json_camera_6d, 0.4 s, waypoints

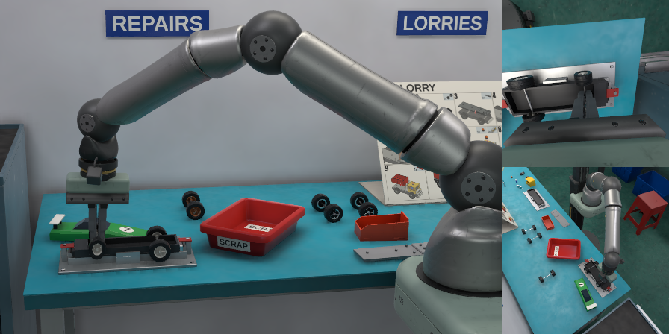R -285 132 1458, -7 97 25, -98 -1 -20, 2. Base. Camera 562, 2 -96 -26
{"arm": {"position": [-0.285, 0.132, 1.458], "rotation": [0.193, 0.258, -0.947, -0.979, -0.013, -0.203], "gripper": 0.002}, "base": [0.000, 0.000, 0.000]}

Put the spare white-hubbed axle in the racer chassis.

{"arm": {"position": [-0.285, 0.141, 1.461], "rotation": [0.193, 0.261, -0.946, -0.979, -0.018, -0.204], "gripper": 0.012}, "base": [0.000, 0.000, 0.000]}
